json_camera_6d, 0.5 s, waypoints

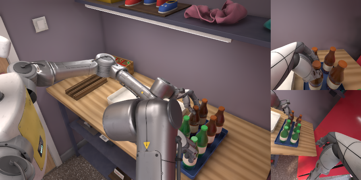R 85 190 544, 2 80 60, 94 -22 27, 104, tips 9 -10 133, 25 112 135, 7 113 135, -11 113 131. L 295 97 967, 54 82 19, -56 52 -64, 20, tips 15 -31 134, 25 -66 135, 6 -69 135, -11 -46 60. Base. Camera 1694, -2 -80 -60
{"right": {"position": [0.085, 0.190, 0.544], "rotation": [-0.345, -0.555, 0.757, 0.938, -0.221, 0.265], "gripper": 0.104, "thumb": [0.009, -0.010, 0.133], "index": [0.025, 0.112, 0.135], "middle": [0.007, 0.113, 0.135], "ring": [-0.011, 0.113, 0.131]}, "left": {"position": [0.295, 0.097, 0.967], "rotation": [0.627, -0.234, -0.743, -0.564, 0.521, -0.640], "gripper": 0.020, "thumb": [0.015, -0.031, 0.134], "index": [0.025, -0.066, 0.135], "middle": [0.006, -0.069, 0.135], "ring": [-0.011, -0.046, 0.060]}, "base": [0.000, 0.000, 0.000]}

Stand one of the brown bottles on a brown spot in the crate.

{"right": {"position": [0.084, 0.190, 0.544], "rotation": [-0.345, -0.553, 0.758, 0.938, -0.222, 0.265], "gripper": 0.104, "thumb": [0.009, -0.010, 0.133], "index": [0.025, 0.112, 0.135], "middle": [0.007, 0.113, 0.135], "ring": [-0.011, 0.113, 0.131]}, "left": {"position": [0.278, 0.010, 0.925], "rotation": [0.646, -0.250, -0.721, -0.528, 0.535, -0.659], "gripper": 0.004, "thumb": [0.016, -0.056, 0.126], "index": [0.024, -0.055, 0.132], "middle": [0.006, -0.057, 0.131], "ring": [-0.011, -0.047, 0.060]}, "base": [0.000, 0.000, 0.000]}
